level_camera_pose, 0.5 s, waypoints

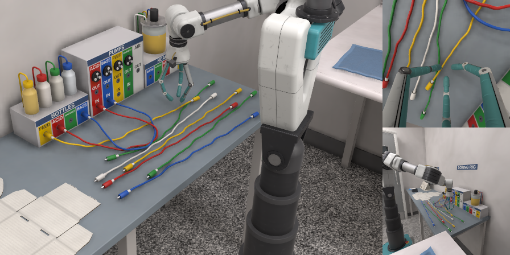R -18 970 1654, 0 100 0, -74 0 67, 28, tips 0 -20 199, 18 10 199, -18 11 200. Base. Camera 1795, 2 55 83, 100 -3 0
R496743663500600500426500567028t500500500i500500500m500500500 B500500500

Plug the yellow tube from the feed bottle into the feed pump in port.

R505750672500600500418500558026t500502500i498499500m503499500
